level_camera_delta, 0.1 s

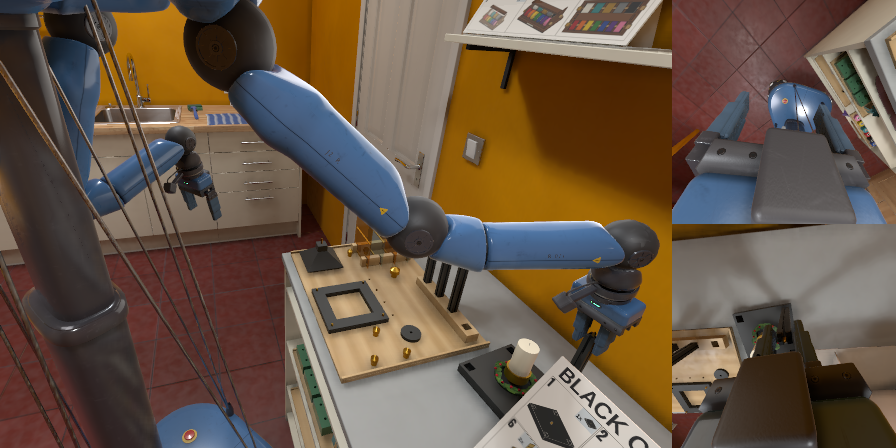R 503 488 496, 19 98 8, 42 -1 -91, 29. L -360 513 979, 11 98 18, 85 0 -52, 94. Base. Camera 671, 3 48 88, 100 -6 0

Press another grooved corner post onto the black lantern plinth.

R500479500500500500500 L500500500 B500500500
